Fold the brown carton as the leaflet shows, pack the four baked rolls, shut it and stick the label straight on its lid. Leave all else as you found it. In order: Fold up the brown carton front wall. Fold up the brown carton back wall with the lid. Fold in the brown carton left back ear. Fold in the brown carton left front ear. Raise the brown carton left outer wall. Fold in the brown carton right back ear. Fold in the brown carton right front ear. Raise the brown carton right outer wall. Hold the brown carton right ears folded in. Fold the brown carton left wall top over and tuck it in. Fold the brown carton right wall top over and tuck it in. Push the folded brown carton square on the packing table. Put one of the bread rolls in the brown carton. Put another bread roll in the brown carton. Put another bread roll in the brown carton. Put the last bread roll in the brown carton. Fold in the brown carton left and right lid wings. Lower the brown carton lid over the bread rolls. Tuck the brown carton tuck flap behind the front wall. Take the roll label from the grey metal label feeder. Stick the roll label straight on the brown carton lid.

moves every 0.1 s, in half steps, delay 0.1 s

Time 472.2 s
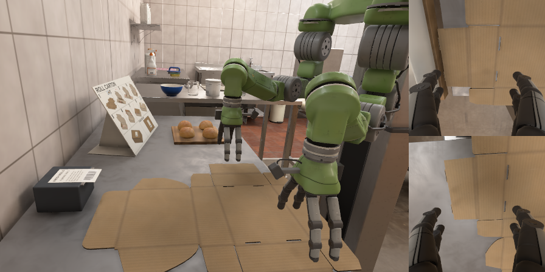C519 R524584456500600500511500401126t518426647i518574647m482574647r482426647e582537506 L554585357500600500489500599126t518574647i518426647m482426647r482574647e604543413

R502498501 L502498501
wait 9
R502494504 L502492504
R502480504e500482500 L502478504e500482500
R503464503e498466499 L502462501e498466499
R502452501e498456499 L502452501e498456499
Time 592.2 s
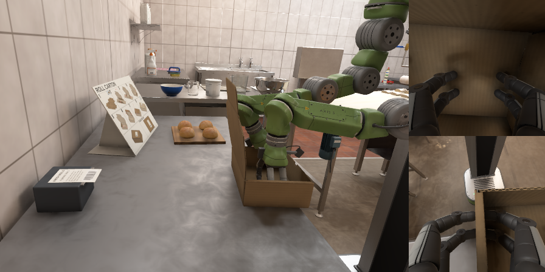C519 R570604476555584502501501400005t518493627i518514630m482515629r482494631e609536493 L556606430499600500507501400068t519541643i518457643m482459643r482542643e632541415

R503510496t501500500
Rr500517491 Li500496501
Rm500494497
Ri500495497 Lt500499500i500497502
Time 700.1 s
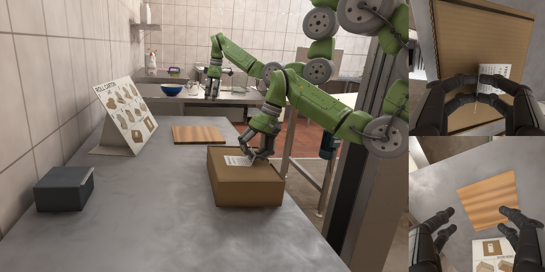C519 R511560570492600501486500401081t518452647i518549647m482548647r482452647e577525530 L542586442474596493404473490000t519510630i518495631m482493631r482507631e611546394

L494502499508500458500t500505501i500493500m500493500r500507500
L494502499508500458500t500511502i500486500m500485500r500512500
L494502499509500460500t500511500i500485500m500481500r500513500
L494504499507500463500t500507500m500483500
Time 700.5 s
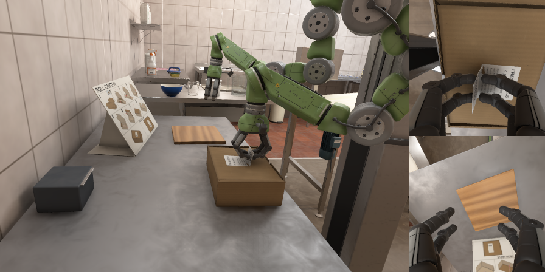C519 R511560570492600501486500401081t518452647i518549647m482548647r482452647e577525530 L541586442504600500401504489012t519516631i518488630m482487630r482514631e604542406

L498504498503500465500i500494500m500488499
L500506498504500469500
L502508498503500477500m500497499
L504508499502500484500m500501500
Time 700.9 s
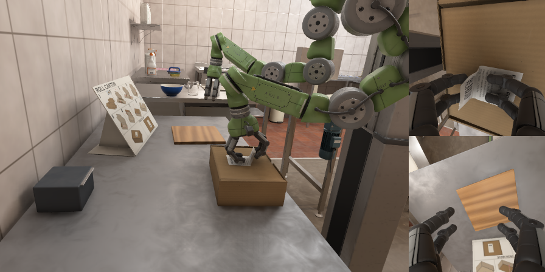C519 R511560570492600501486500401081t518452647i518549647m482548647r482452647e577525530 L540587442530595503405530490030t519523631i518477631m482470630r482522631e593534412

L506510499500500488500m500503501
L508516499501500492500t499500500i500501499m500498500r500498499
Lt500497500i500506498m500503499r500494498
Lt500495499i500510496m500509498r500490496
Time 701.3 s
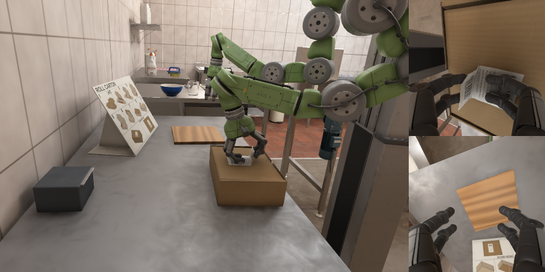C519 R511560570491600501486500401081t518452647i518549647m482548647r482452647e577525530 L540587442536593504408537489028t519521629i518477630m482470630r482522631e589531413

Lt500493499i500512495m500513497r500488495
Lt500496499i500507497m500508498r500493497
Lt500498501i500504500m500503500r500498500
Lt500500502i500502501m500499501r500501502
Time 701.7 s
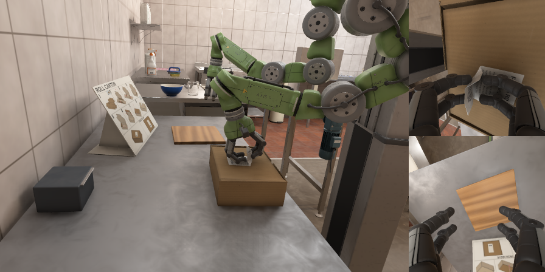C519 R511560570492600501486500401081t518452647i518549647m482548647r482452647e577525530 L540587442537593504408537489013t519515627i518485627m482480627r482511626e589532413

Lt500500499i500492502m500507503r500500499
Lt500500499i500492499m500502503r500499499
Li500487505m500494504
Li500487505m500487505
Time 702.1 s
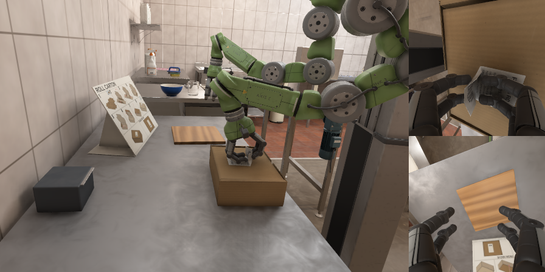C519 R511560570492600501486500401081t518452647i518549647m482548647r482452647e577525530 L540588442537593504408537490016t519514626i518482627m482481630r482511626e589532413

Li500487504m500486504
Li500487503m500486503
Li500490503m500489503
Li500493503m500493503
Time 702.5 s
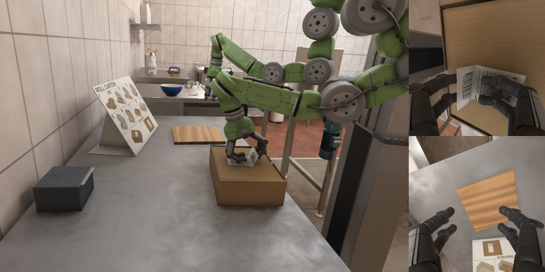C519 R511560570492600501486500401081t518452647i518549647m482548647r482452647e577525530 L540588442537593504408537490031t519513625i518467632m482469635r482510626e589532413

hold
Li500495503m500502503
Li500495503m500506503
Li500495502m500506503
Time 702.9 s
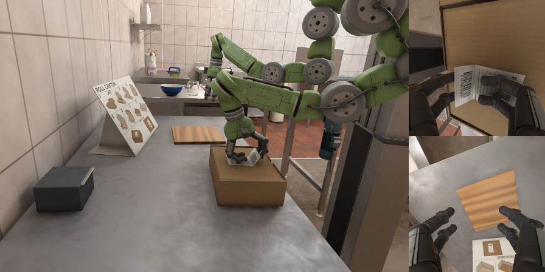C519 R511560570492600501486500401081t518452647i518549647m482548647r482452647e577525530 L540588442537593504408537490038t519513625i518459636m482464638r482510626e589532413

Li500495502m500503503
Li500506504m500501503
Li500506504m500491502
Li500505504m500489502
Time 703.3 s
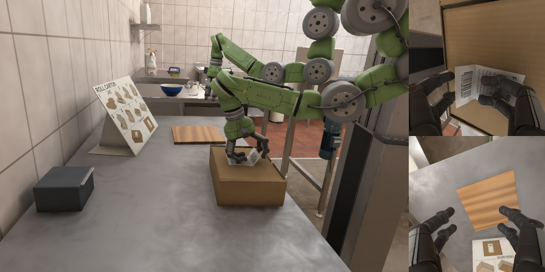C519 R511560570492600501486500401081t518452647i518549647m482548647r482452647e577525530 L540588442537593504408537490044t519513625i518454639m482468642r482510626e589531413

Li500500503m500489502
Li500497503m500492502
Li500496502m500494502
Li500495502m500494502
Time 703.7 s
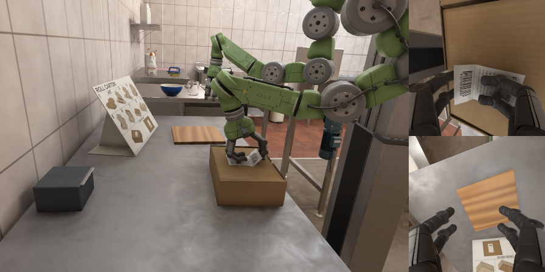C519 R511560570492600501486500401081t518452647i518549647m482548647r482452647e577525530 L540588442537593504408537490040t519513625i518457644m482456645r482510626e589531413

Li500495502m500494501
Li500495501
hold
Li500498500
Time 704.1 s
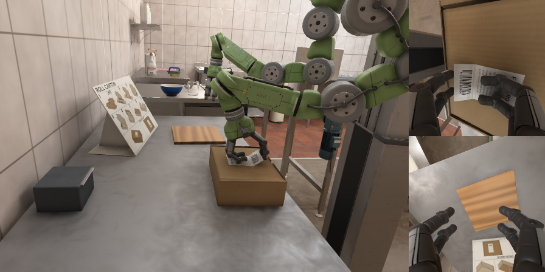C519 R511560570492600501486500401081t518452647i518549647m482548647r482452647e577525530 L540587442537593504408537490046t519513625i518451646m482450647r482510626e589531413

hold
hold
L508498497t500521507i500510494m500511494r500519506
L508484497t500531513i500512493m500512493r500528513
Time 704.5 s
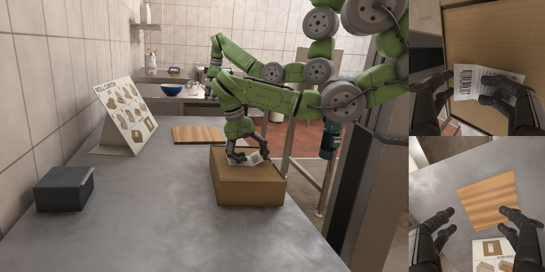C519 R511560570492600501486500401081t518452647i518549647m482548647r482452647e577525530 L540588442537593504408537490048t519513625i518450646m482449647r482510626e589532413

L502478498501500504500t499541517i500504501m500504501r500527518
L496478499500500514500t499525513i500497504m500497504
L492484497497500525500t499517509i500496505r500511508
L489492495497500533500t500508504
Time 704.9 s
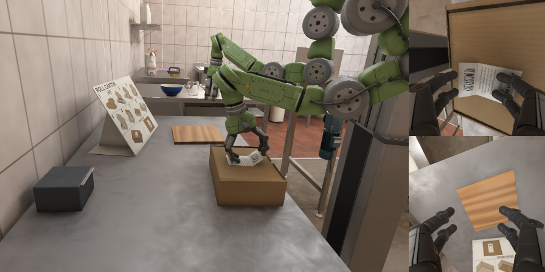C519 R511560570492600501486500401081t518452647i518549647m482548647r482452647e577525530 L540583442533594504406533490072t518545642i518456645m482456645r482539643e591529413

L488492498497500537500t500500501
Re500498500 L488490498497500537500t501493500e538530481
L492500497498500527500t500493500
L495512497498500516500
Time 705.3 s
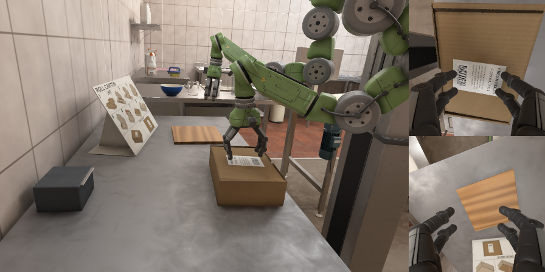C519 R511560570492600501486500401081t518452647i518549647m482548647r482452647e577525530 L536581442508600501401508489079t518550646i518455647m482455646r482545647e599537409

L498516498499500508500t500498500
L500518500
L502520500
L502518500
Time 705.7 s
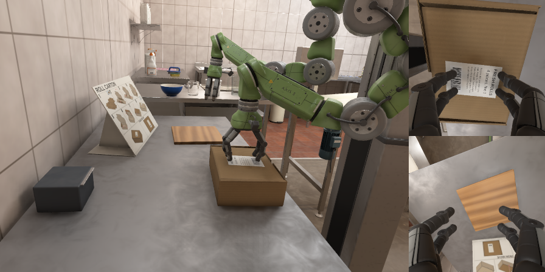C519 R511560570492600501486500401081t518452647i518549647m482548647r482452647e577525530 L535584442500600500401500489074t518545646i518455647m482455646r482545647e601541408

hold
hold
L504508497
hold
